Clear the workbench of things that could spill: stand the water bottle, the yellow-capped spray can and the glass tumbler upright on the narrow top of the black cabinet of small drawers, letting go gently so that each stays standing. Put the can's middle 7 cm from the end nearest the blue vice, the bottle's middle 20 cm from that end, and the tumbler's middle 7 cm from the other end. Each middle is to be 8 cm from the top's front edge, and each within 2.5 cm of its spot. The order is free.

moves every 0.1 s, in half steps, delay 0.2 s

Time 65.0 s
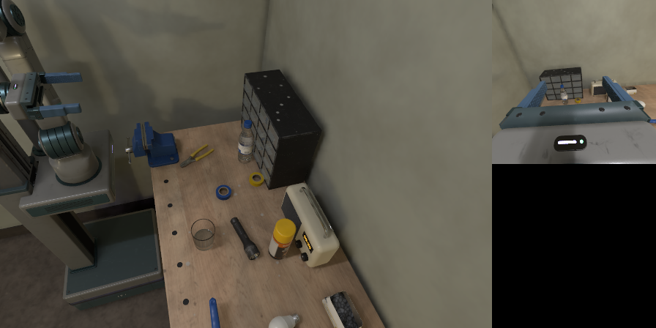C549 R415600391594507533533501406110e339591456

hold
R508512498501502502500
R519532492501504504500
R531556486500506506500
R542578481499510511500
R550590478500514515500
R552592478501518516500
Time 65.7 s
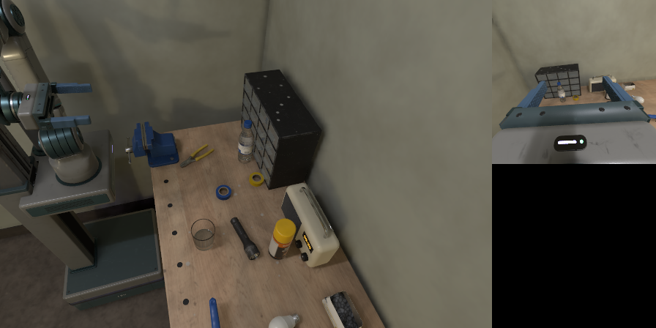C549 R421609388595510529529503404110e340591455

R551594476499520517500e521494485
R551596476500520519500e524492482
R551594476500522521500
R549594476500522521500
R549594474500522521500
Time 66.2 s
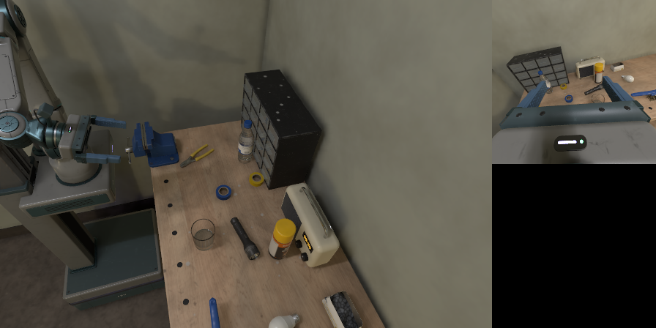C549 R436638382595528511510506401110e345588448

R549596474501524523500
R549596476501524523500
R547594477500524521500
R549594474500522521500
R547594477500522519500
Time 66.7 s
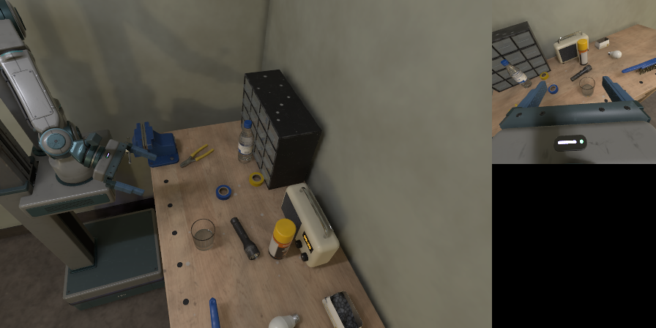C549 R450664375588546491487506401110e353586436

R548594479500520519500
R546594479499518517500
R546590479500516515500
R542586481500514515500
R535572485499512511500
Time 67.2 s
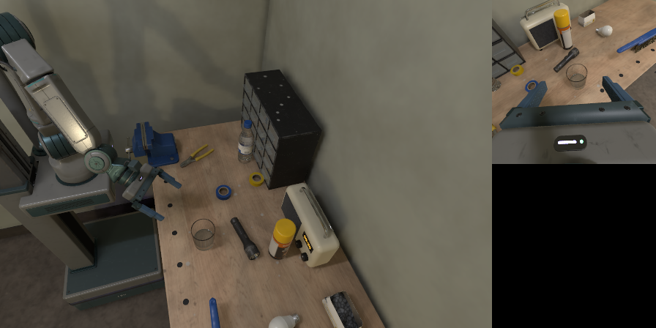C549 R461687370578559478471503404110e365586419

R526554490498508507500
R515530493
R505512496500502500500
hold
hold
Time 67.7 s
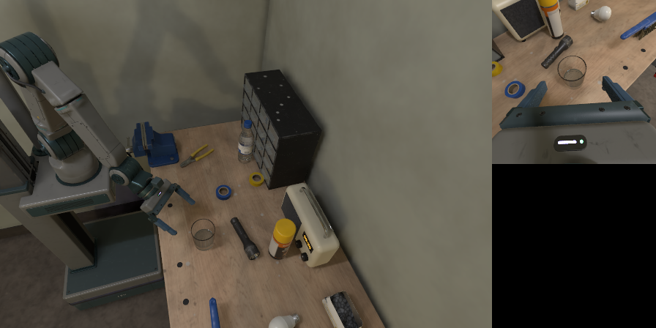C549 R469702367571564472464500407110e383592406

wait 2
R514512498
R528528496
R543544491e570528497
R548552487e582536495
R547552483e576540487
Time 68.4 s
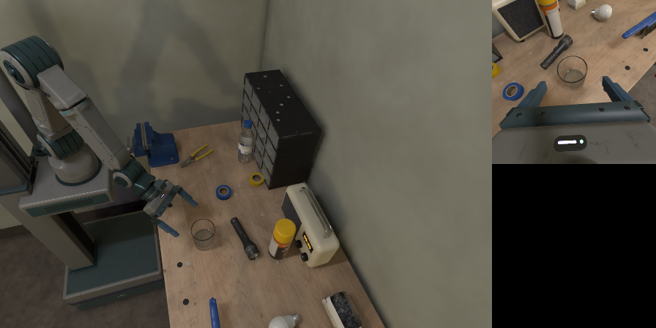C549 R473706367572564472463500407110e391595405

R540548481e563538487
R533540486e553534494
R528530489e544528501
R519520492e531520505
R511512495500500500462e521512506
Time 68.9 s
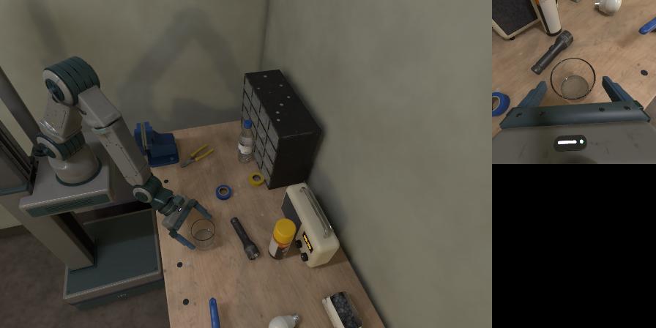C549 R484719363571564472464500407110e408605403

R505506496e513506507
Re509504508
R500502500
hold
R500502500498500501492
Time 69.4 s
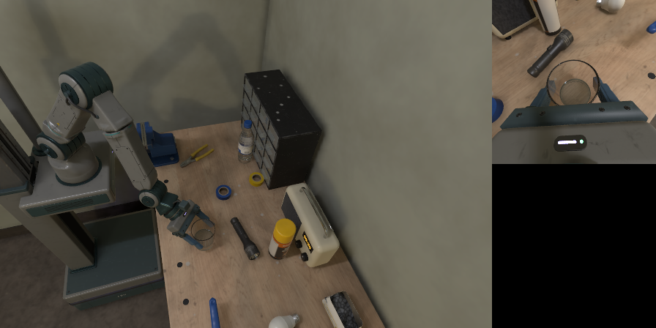C549 R487721362572564472464501407077e411607405

hold
hold
hold
R501482502
R504460505e481478527
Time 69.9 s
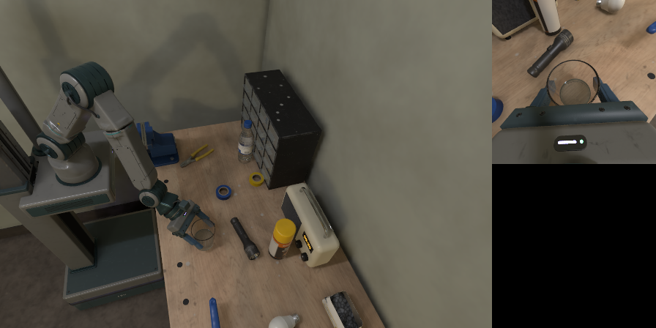C549 R487721362572564472464500407077e411607405

R514432517500498500500e471466549
R523414533500496500500e460462554
R533410546500492500500e452462542
R541412557499490498500e449468526
R547418563499488498500
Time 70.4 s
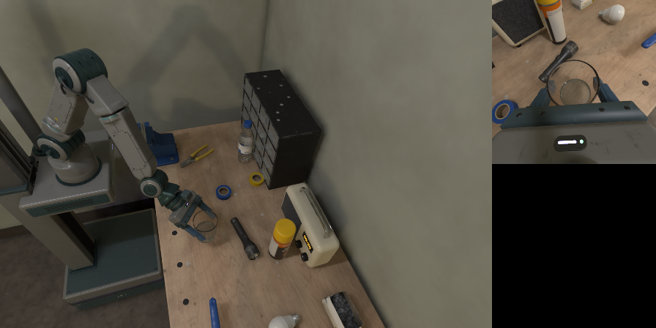C549 R489709366572565473465500406077e405601413

R550422568500486500500
R551426570502484499500
R551428570502484499500
R547430565500484500500
R544432560499484498500
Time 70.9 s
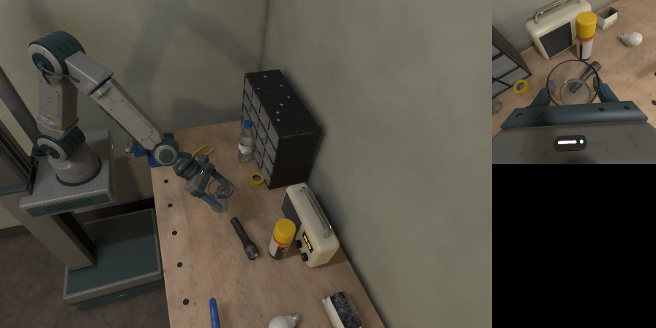C549 R503685385574565483478500402077e392593414

R544430562501484497500
R547426569501482497500
R550424573499480498500
R550424574500482500500
R550424573502484499500
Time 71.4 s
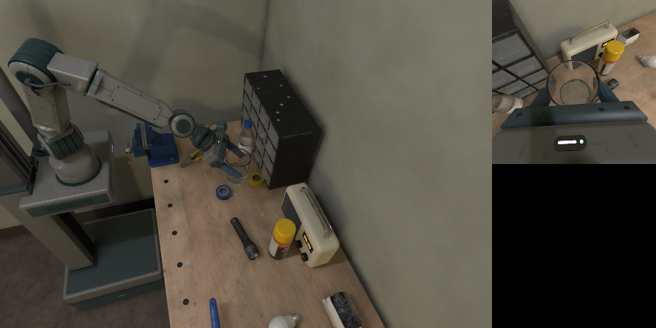C549 R515666403576564494493500400077e389595402

R550424573501484497500
R548426569499486498500e539516505
R547428563500488500500e543516512
R537438553500492500500e539516511
R526454538499496498500e528514510
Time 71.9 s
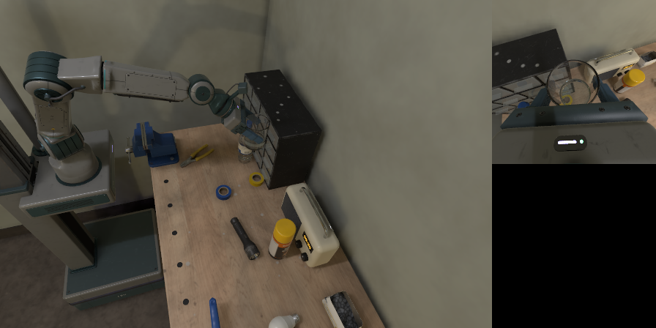C549 R528646422576565505507500400077e399600401

R515472521501498497500e517508507
R505486509
hold
hold
R503498501
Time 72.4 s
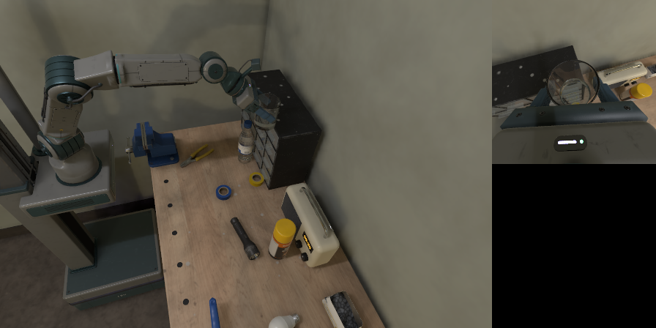C549 R533637429576564508510500401077e403602402

R518498511
R538496522
R560496532
R571498539
R574502542
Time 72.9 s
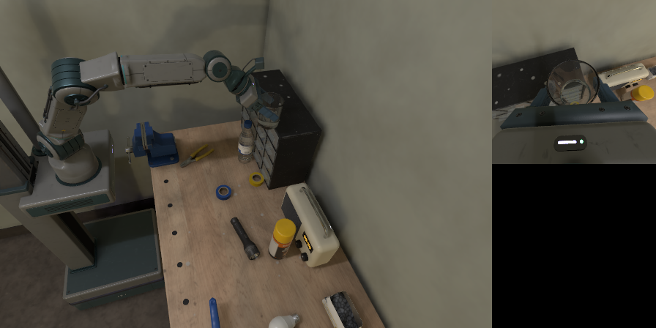C549 R539637432576564508510500401077e412607405

R571506541
R563514533
R549522524499500498500
R533526513
R519526507
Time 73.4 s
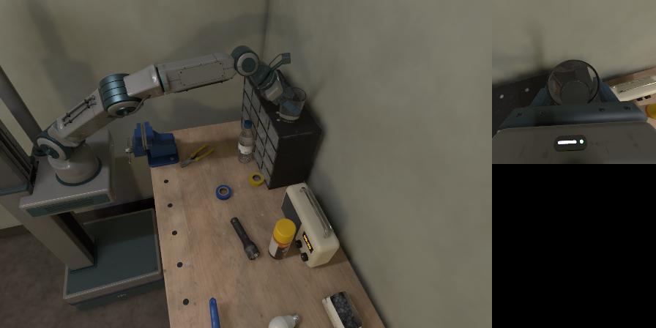C549 R556639442576565508510501401077e428620415

R509520501
R504514501
R502510499
R500508500
R500510500
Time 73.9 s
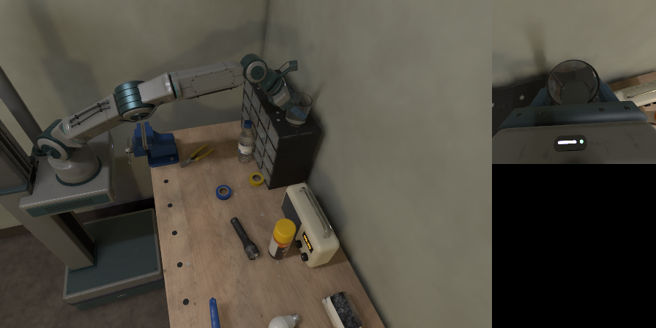C549 R562646445576564508510500401077e433627418

R502514499499500503532
hold
R502506499500500500500
hold
hold
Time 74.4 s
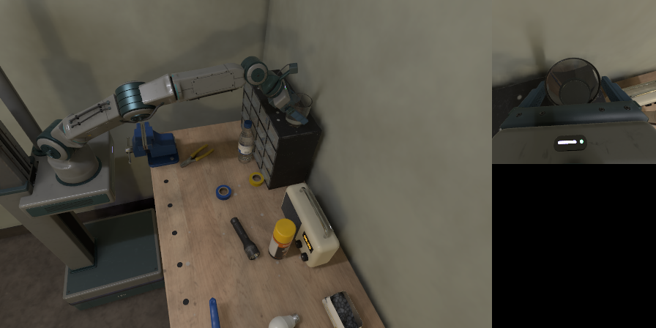C549 R562648444576565508510500401109e434627418

hold
hold
R477494499
R452492494
R425490481
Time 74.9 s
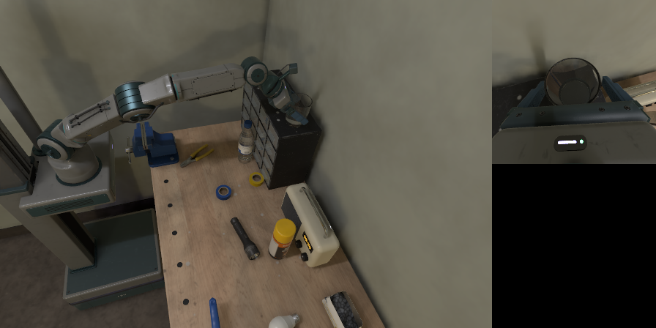C549 R562647444576564508510500401109e432625416

R413498470
R421510447500502500500
R435520426500504500500
R449530411501504497500
R460534406501504497500
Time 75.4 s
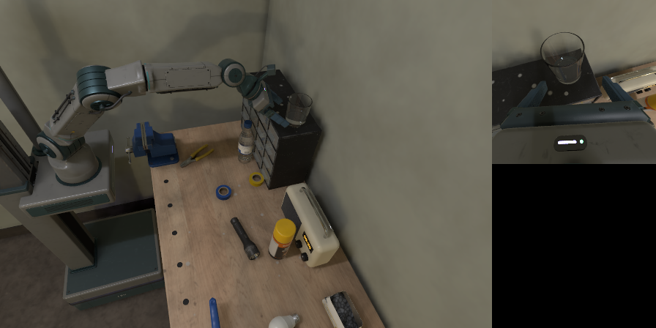C549 R542647435577563507509500400109e411607404

R469538405499506498500
R477544407499508496500
R488548407499508496500
R494550406501508496500
R496554407501508496500e500512473
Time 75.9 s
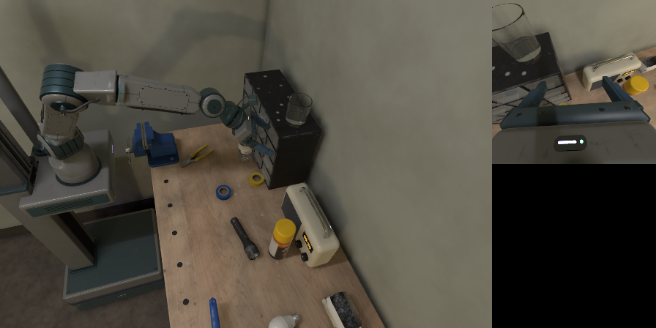C549 R534658409580561502503500400109e402604394

R497556409499508496500e505516475
R499554410499508496500e508520472
R501556410501506496500e511526467
R501556410501506496500e512528465
R499556410499508496500e511532461
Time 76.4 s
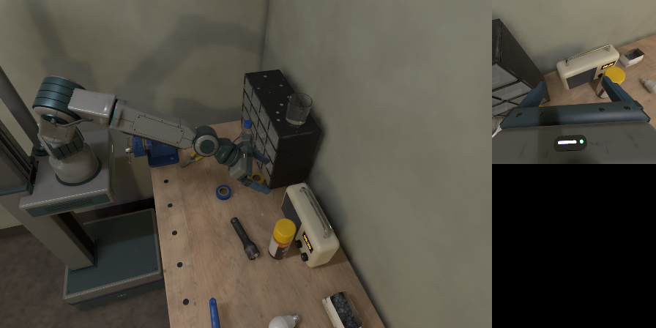C549 R534673384582557497496500400109e403610386

R497552415499506496500e508536458
R494548420499504498500
R493536435499504498500
R492524454
R495512478
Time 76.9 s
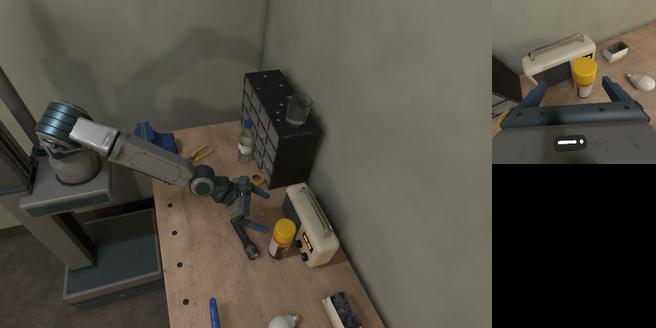C549 R533687361583555492491500400109e405619374

hold
hold
hold
hold
R511512503
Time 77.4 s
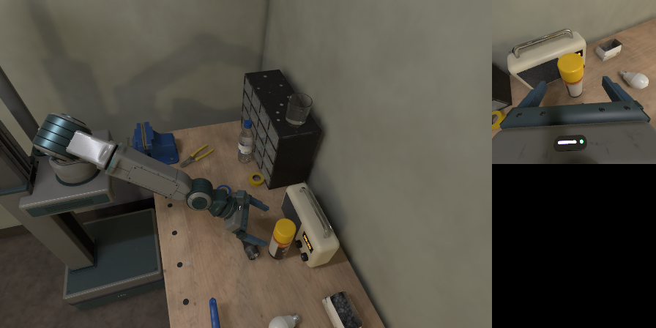C549 R533689357583555492490500400109e404621372

R527528506
R544544505
R550554499
R549554497
R545548497
